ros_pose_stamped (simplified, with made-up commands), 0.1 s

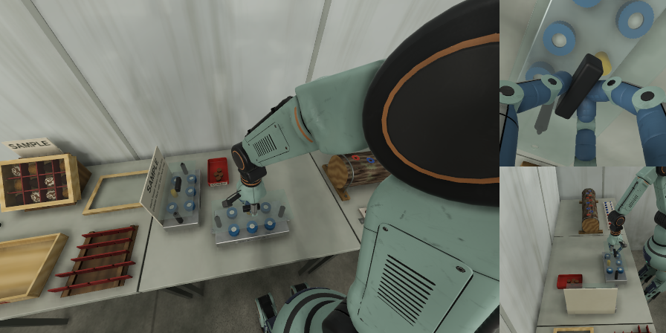R 335 110 970, -1 -1 -100, 100 -7 -1, 10, tips 0 -19 146, 6 8 142, -6 8 142. Base. Camera 49 190 1519, 63 -17 -75, -25 -97 0
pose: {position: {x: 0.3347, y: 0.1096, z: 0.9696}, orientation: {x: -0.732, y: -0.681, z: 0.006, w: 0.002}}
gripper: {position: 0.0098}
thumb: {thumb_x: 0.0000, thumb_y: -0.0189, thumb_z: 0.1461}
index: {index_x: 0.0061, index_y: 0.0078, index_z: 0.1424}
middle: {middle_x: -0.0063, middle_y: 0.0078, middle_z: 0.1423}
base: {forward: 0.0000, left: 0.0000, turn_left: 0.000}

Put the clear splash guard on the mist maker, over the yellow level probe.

pose: {position: {x: 0.3359, y: 0.1112, z: 0.9696}, orientation: {x: -0.734, y: -0.679, z: 0.003, w: 0.004}}
gripper: {position: 0.0000}
thumb: {thumb_x: 0.0000, thumb_y: -0.0023, thumb_z: 0.1380}
index: {index_x: -0.0029, index_y: -0.0013, index_z: 0.1354}
middle: {middle_x: 0.0030, middle_y: -0.0014, middle_z: 0.1348}
base: {forward: 0.0000, left: -0.0001, turn_left: 0.000}
